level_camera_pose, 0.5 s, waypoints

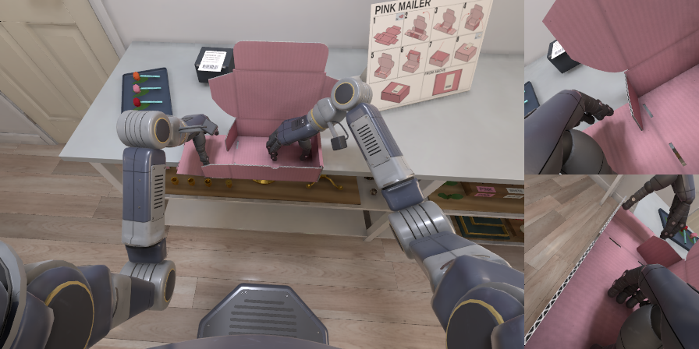R 76 548 408, 0 100 1, -100 -1 5, 63, tips 15 8 124, 21 86 125, 4 85 125, -13 86 122, -28 88 109. L -141 509 414, 20 98 4, -8 5 -100, 94, tips 15 9 124, 21 -99 126, 4 -102 125, -13 -103 122, -28 -102 104. Base. Camera 565, 0 84 54, 100 0 0
R519637352500600501400499505063t500500500i500500500m500500500r500500500l500500500 L465627353520598504492505400094t500500500i500500500m500500500r500500500l500500500 B500500500

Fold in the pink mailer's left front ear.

R519642352500600500400500505060t497504501i500499500m500504502l500499500 L465627350529596502497503400096i500497499m500501500l500501500
